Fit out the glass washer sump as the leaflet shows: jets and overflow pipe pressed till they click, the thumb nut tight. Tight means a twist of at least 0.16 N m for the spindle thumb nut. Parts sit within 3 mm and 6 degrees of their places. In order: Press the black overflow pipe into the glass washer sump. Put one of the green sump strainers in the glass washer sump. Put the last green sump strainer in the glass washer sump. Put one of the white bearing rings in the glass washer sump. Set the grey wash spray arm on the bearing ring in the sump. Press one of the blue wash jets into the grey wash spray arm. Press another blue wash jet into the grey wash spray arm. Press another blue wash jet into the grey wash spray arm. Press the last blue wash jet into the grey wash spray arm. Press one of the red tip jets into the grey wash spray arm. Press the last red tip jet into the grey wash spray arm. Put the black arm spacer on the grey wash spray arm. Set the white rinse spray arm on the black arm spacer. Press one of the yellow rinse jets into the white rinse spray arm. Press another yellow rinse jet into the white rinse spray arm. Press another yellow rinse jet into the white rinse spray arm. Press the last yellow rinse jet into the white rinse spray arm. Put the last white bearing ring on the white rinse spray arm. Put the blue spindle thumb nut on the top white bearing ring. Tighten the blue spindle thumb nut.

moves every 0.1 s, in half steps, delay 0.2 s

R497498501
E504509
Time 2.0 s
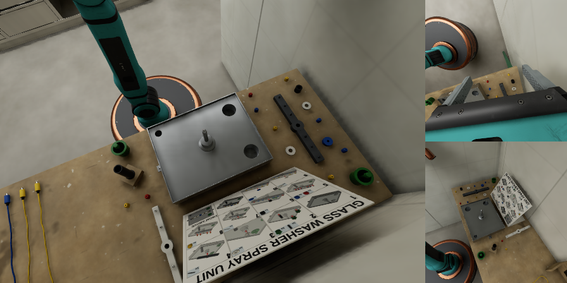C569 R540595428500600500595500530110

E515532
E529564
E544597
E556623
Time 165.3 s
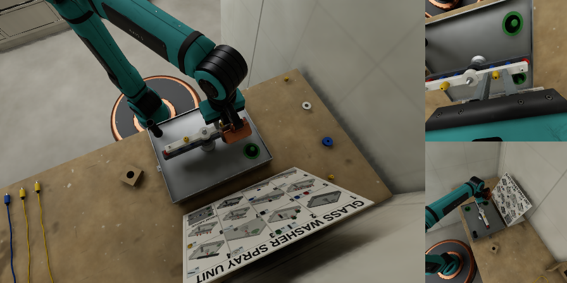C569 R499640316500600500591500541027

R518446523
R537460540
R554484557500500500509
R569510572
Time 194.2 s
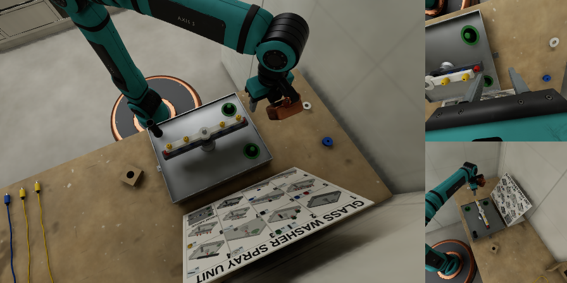C569 R532636330500600500592500540054

R611574551
R611574551
R611574551
R611574551
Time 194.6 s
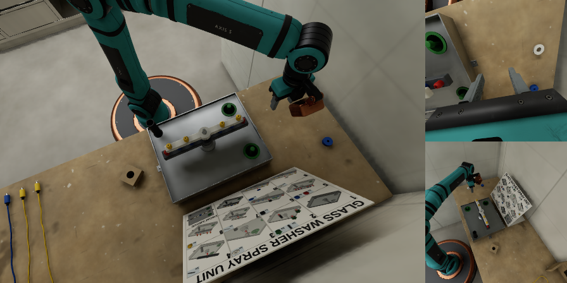C569 R551649339500600500592500540054

R609572550
R600568546
R589560541
R569546532
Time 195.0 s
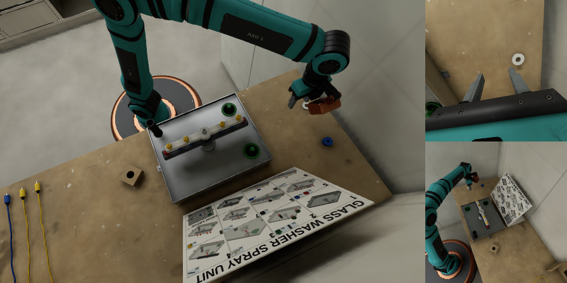C569 R570662347500600500591500540054

R549534524
R525518513
hold
hold
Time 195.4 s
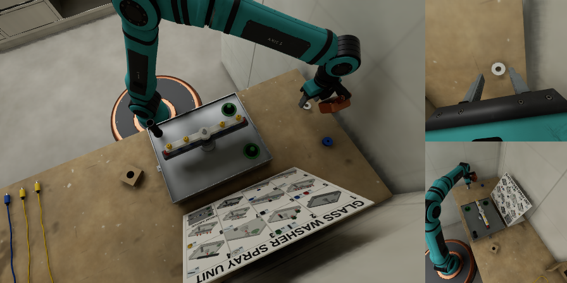C569 R581670352500600500592500540054

R499496502
hold
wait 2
R497510501
R497522501
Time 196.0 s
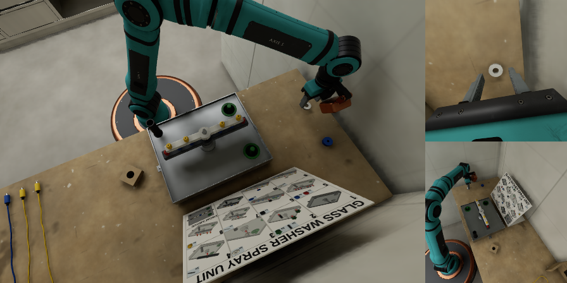C569 R582671353500600500592500540054

R497530501
R498530499
R497520501
hold
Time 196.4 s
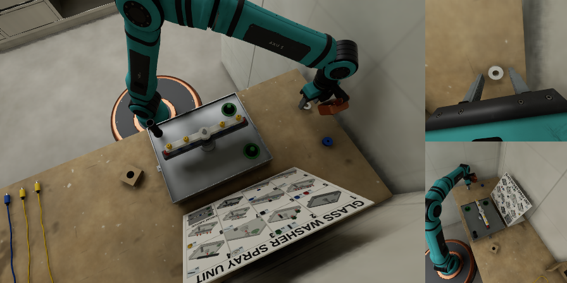C569 R582674353500600500592500540054

R497500501
R497498501500500500460
R497496501500500500460
R497498501500500500460
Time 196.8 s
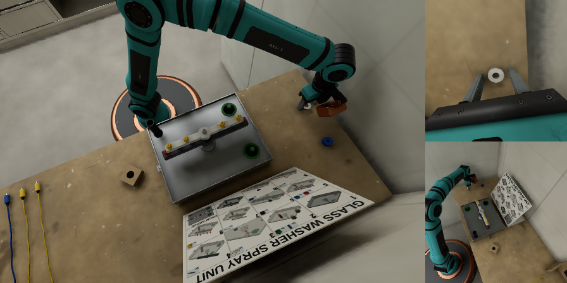C569 R582677353500600500592500540054

R497496501498500499467
hold
R499490502
R499482502
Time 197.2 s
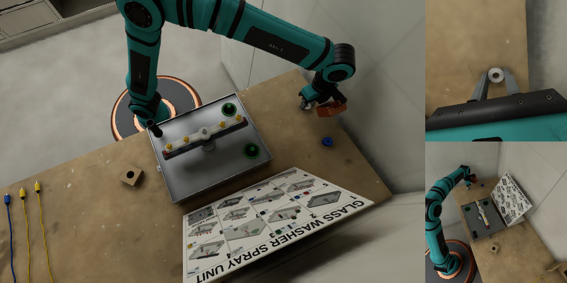C569 R582677352500600500592500540033

R497472501
R497464501
R497462501
R497466501
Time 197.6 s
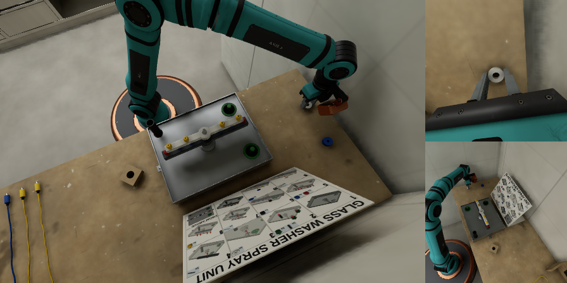C569 R582674353500600500592500540033

R497476501
hold
hold
hold
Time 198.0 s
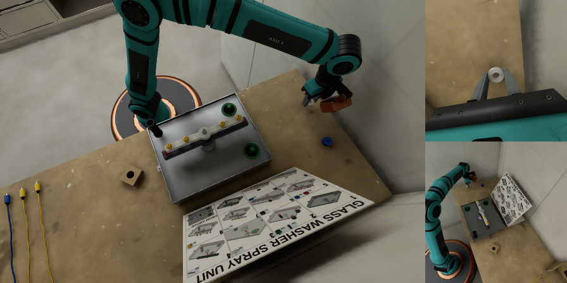C569 R582669353500600500592500540033

hold
R486490496
R472480490
R450466480
R431454472
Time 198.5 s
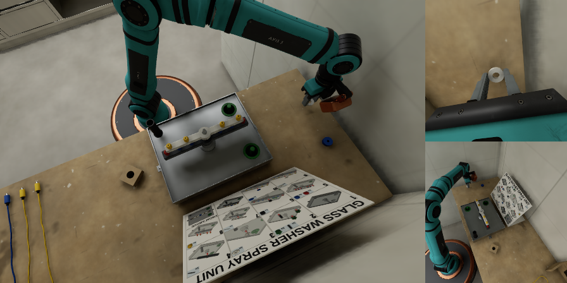C569 R581669352500600500592500540033

R414442462
R401434456
R393430455
R391428454
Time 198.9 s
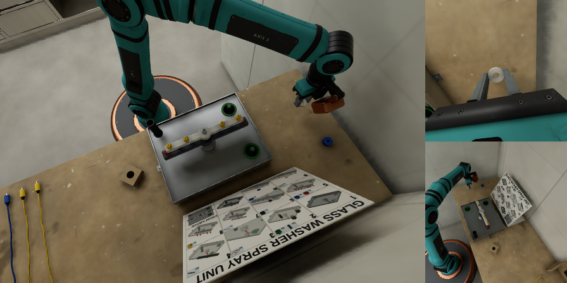C569 R570661347501600500592499540033

R390428456
R389428453
R389428455
R389428454
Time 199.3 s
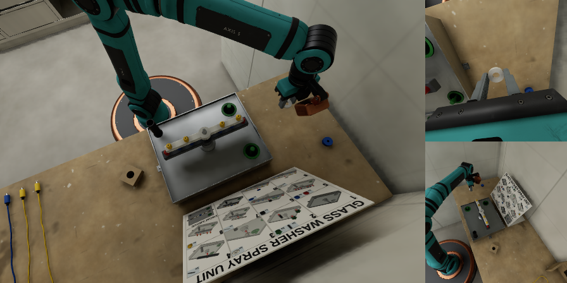C569 R552650339501600500592499540033

R389430453
R386436452
R382446450
R378456450
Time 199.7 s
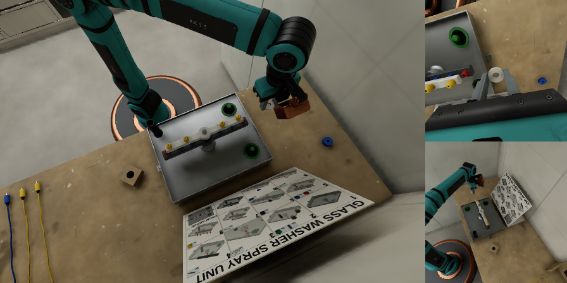C569 R534638331501600500592499540033

R377466448
R374476449
R375484447
R377490448499500502500
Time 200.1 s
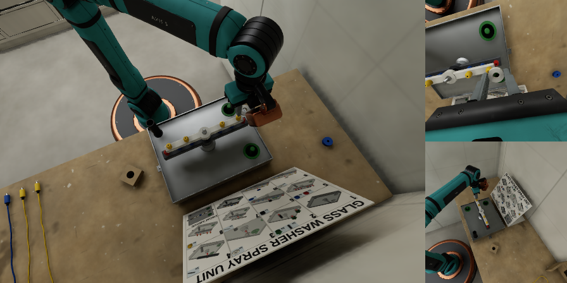C569 R514631322501600500592499540033

R386496452
R400502458
R426508470
R450512480
